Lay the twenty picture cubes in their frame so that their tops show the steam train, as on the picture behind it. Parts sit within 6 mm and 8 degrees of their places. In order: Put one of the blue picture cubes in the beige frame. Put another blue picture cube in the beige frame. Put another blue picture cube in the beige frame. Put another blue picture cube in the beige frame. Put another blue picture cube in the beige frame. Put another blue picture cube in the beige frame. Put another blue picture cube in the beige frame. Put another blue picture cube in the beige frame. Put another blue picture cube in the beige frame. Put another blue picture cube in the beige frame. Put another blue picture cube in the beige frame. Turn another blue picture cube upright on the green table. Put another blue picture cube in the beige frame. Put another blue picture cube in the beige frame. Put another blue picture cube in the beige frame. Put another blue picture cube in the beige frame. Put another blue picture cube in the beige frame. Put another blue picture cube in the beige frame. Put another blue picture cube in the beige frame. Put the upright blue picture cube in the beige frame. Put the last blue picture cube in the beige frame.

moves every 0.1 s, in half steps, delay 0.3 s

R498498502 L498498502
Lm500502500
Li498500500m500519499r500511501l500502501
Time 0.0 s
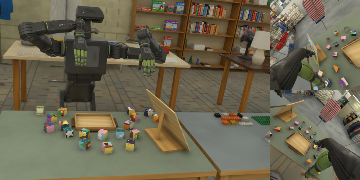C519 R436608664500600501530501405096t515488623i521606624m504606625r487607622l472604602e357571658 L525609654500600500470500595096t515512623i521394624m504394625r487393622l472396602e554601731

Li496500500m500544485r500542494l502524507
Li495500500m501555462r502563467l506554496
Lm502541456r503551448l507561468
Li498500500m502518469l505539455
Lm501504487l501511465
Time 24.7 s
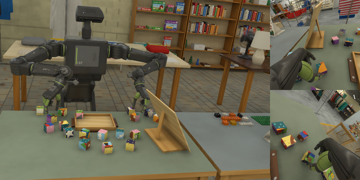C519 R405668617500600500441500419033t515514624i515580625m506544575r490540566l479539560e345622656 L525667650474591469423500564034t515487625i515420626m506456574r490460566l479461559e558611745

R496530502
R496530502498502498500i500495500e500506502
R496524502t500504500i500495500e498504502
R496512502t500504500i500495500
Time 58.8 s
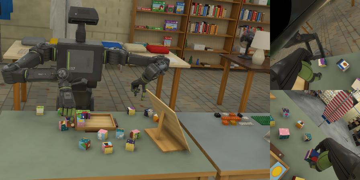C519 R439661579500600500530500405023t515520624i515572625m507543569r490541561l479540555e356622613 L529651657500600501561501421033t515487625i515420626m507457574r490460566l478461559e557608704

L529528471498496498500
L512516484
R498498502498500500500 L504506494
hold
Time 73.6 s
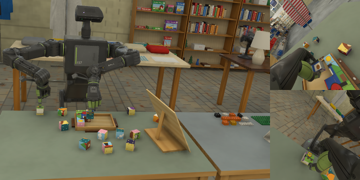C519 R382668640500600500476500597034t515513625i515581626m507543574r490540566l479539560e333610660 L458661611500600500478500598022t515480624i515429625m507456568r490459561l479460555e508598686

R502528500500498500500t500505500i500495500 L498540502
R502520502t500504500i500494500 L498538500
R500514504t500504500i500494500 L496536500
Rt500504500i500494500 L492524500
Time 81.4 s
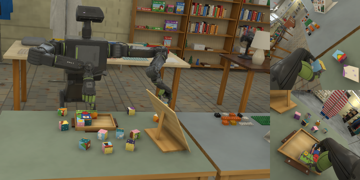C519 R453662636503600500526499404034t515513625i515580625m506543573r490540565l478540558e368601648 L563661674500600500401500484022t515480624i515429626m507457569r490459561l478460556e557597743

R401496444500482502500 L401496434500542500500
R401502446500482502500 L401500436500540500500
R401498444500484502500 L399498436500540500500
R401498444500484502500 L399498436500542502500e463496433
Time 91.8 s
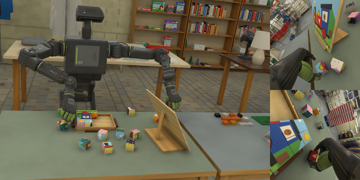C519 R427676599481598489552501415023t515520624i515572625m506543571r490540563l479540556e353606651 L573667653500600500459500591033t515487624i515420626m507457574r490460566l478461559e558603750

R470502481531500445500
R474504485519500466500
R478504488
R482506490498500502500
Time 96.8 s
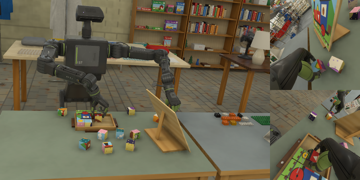C519 R468674630475597499594524524032t514514625i515579625m506544570r490541562l478539556e389611650 L574670653500600500456500590023t515481624i515430625m507457569r490460561l479461556e558604750

R474498497 L414466502500536500500
R484498500 L400482502500544500500e500492504
R494498500 L392494498500548502500e498492490
R502494502e504492500 L388498492500552502500e498494480
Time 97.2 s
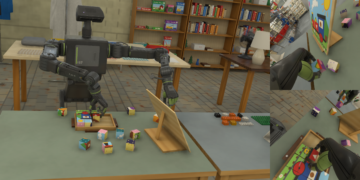C519 R463673629469595497592531523034t515513625i515580625m506544574r491540565l478539559e386610649 L563660654501600500470500595023t515481624i515430625m507456568r490459561l479460555e559602753

R504490502 L386498488502552500500
R504484502 L388496482500552500500
R498484504502502500500 L388498478500552502500
R488474506506504498500 L391498472500552502500
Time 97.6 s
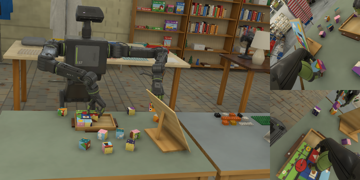C519 R462672629469595497592531523034t515513625i515580625m506544574r491540566l478539559e386608649 L540659653500600500506500600023t515481624i515430625m507456568r490459561l479460555e558601749

R474468509512510496500 L393498466500554500500e478496422
R458466515520518492500 L395498462500554500500e472498417
R444470523528524489500 L395496456500552502500e464504413
R431482527532528487500 L397498452500552502500
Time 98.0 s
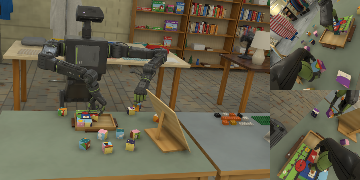C519 R462669630469595499593530523034t515513625i515580625m506544574r491540566l478539559e385607649 L520659648500600500540500592023t515481624i515430625m507456568r490459561l479460555e556601739

R427494531536532485500 L401496446498552500500
R423502530536536481500e388526520 L405498442498552500500
R423508530534536481500 L409502440500550500500
R429516529530534481500 L417504442500546500500
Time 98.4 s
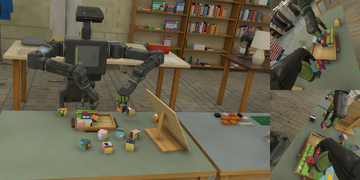C519 R449663635480595525598518509034t515513625i515580625m506544574r491540566l478539559e363610649 L495659637500600501576500565023t515481624i515430625m507456568r490459561l479460555e545603715

R437522529528530483500 L429506447498540500500
R452518523520524486500 L451504459498530500500
R470514515512516492500 L471504473498518500500
R488508508506508496500 L486502486498508500500
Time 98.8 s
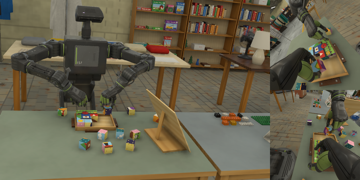C519 R435666642504586550599504486034t515513625i515580625m506544574r491540566l478539559e340617657 L476660624500600501594499534023t515481624i515430625m507456568r490459561l479460555e526608695

R498504506 L498500496498504500500e484498490
R500500502 Le496496498
R500498502500500500500
hold
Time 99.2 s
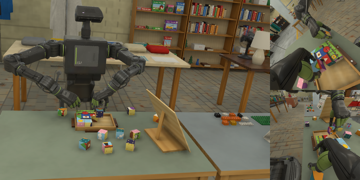C519 R429668645514581557597500476034t515513625i515580625m506544574r491540566l478539559e334619661 L469661618500600500598500522023t515481624i515430625m507456568r490459561l479460555e517610690

hold
hold
hold
R504498502
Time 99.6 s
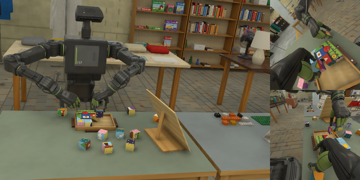C519 R429668645515581557597500476034t515513625i515580625m506544574r491540566l478539559e334619661 L470661618500600500598500522023t515481624i515430625m507456568r490459561l479460555e518609690

L504498504
hold
hold
hold
L502506504
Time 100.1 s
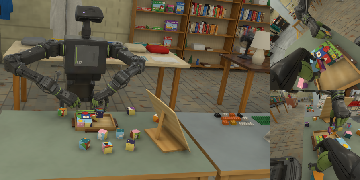C519 R429668645514581557597500476034t515513625i515580625m506544574r491540566l478539559e335619661 L470661618500600500598500522023t515481624i515430625m507456568r490459561l479460555e518609690

L502516504
R502498502 L502530504
L500538504
L500540508
L500536510
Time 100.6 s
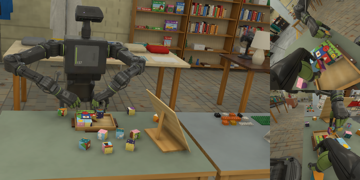C519 R429668645514581557597500476034t515513625i515580625m506544574r491540566l478539559e335619661 L470664618500600500598500522023t515481624i515430625m507456568r490459561l479460555e518612691

L500524510
L500514510t499497500i501503500e504504504
L500504506500500504500t500499500i501501500e502500502
L502496502498500508500t500501500i500499500
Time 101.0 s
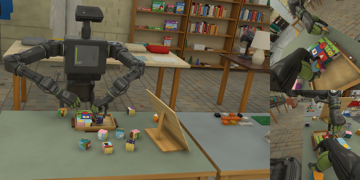C519 R430669645514581557597500476034t515513625i515580625m506544574r491540566l478539559e335619661 L470672619500600500598500522023t515481624i515430625m507456568r490459561l479460555e518616691

L506494500496500520500t501503500i500497500
L508492498493500532500t500505500i499495500
L506492498493500536500t500506500i500492500m500500503r500500502l500500502
L500492498491500534500t500503500m500501504l500501503
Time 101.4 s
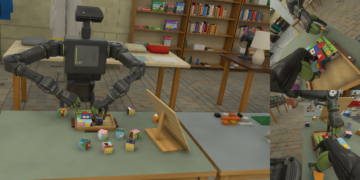C519 R430668645515581557597500476034t515513625i515580625m506544574r491540566l478539559e335620661 L470673620496600499598504521025t515482624i515428625m507456568r490459561l479460555e520618693

L488494496494500522500m500501504r500500503l500501504
L478496496m499500503
L472498497r500500502
L476498498r500500502
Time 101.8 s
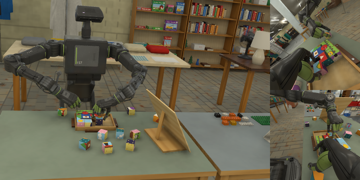C519 R430668645514581557597500476034t515513625i515580625m506544574r491540566l478539559e335620661 L469672619472596494593529521034t515487624i515421625m507456571r490459562l479460557e522625695

L486498500m500500501
Lr500501501
L502494504
L506490504
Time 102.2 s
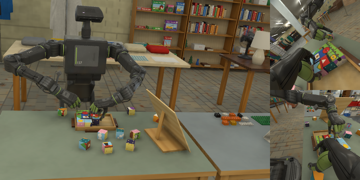C519 R429668645514581557597500476034t515513625i515580625m506544574r491540566l478539559e335620661 L464672617470595493593530520034t515487624i515420625m506456574r490459565l479461559e519625694

L506482504
L504476504
L512466514e522476508
L523456530502500498500e540470519
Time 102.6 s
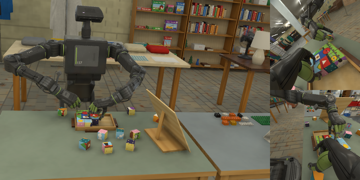C519 R430668645514581557597500476034t515513625i515580625m506544574r491540566l478539559e335620661 L464671618471595493593530520034t515487624i515420625m506456574r490460566l479461559e520625694

L539454551502500494500
L553458567502500492500
L564474579502500490500
L570490587502502490500e569478569
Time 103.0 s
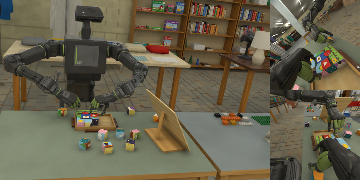C519 R430669645515581557597500476034t515513625i515580625m506544574r491540566l478539559e335620661 L468663622472596494594529521034t515487624i515420625m506456574r490460566l479461559e529619699

L572498589504502490500
L572498589504500490500
L570500591504500488500
L572498591502500488500
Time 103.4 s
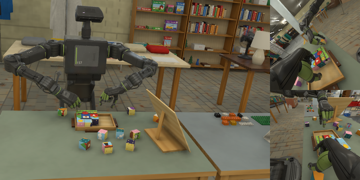C519 R430668645514581557597500476034t515513625i515580625m506544574r491540566l478539559e335619661 L482659639479598495595522521034t515487624i515420625m506456574r490460566l479461559e544614715

L570498589502502490500
L570498589504502490500e530482587
R500498502 L570498589504500488500
L568498585504500488500
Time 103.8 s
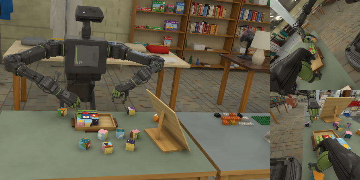C519 R430668645514581557597500476034t515513625i515580625m506544574r491540566l478539559e335620661 L496659656487599496597514522034t515487624i515420625m506456574r490460566l479461559e553613729

L564498581504500490500
L557498571502500492500
L541498553502502494500
L527498535502502496500
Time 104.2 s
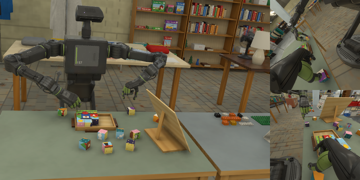C519 R430668645514581557597500476034t515513625i515580625m506544574r491540566l478539559e335620660 L514659678496600499598505521034t515487624i515420625m506456574r490460566l479461559e559609754

L512498518502500496500
L504498508
hold
hold
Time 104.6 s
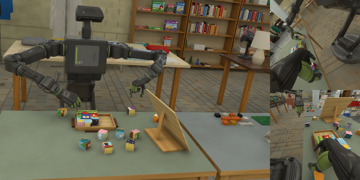C519 R430668645514581557597500476034t515513625i515580625m506544574r491540566l478539559e335620660 L522659688499600500598501521034t515487624i515420625m506456574r490460566l479461559e559608762

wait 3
L496498500
hold
L496498500
hold
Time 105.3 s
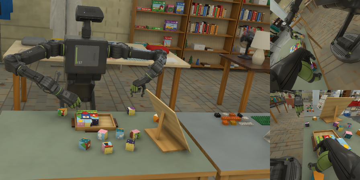C519 R430668645514581557597500476034t515513625i515580625m506544574r491540566l478539559e335620660 L522659688500600500598500521034t515487624i515420625m506456574r490460566l479461559e559608762

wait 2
B502500501
B509501505
B519503510
B529505514
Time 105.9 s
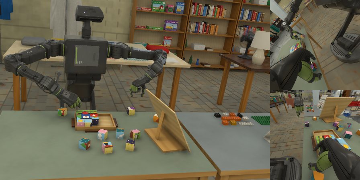C519 R430668645514581557597500476034t515513625i515580625m506544574r491540566l478539559e335620660 L522659688500600500598500521034t515487624i515420625m506456574r490460566l479461559e559608762

B538507518
B545508522
B551509526
B556510528
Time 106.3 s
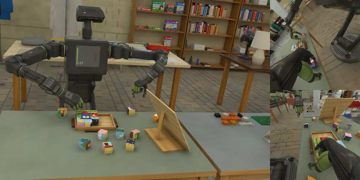C519 R437668638513581557598500479034t515513625i515580625m506544574r491540566l478539559e344620646 L528659683501600500597500525034t515487624i515420625m506456574r490460566l479461559e564608757

B559511529
B561511530
B560511530
B557511529
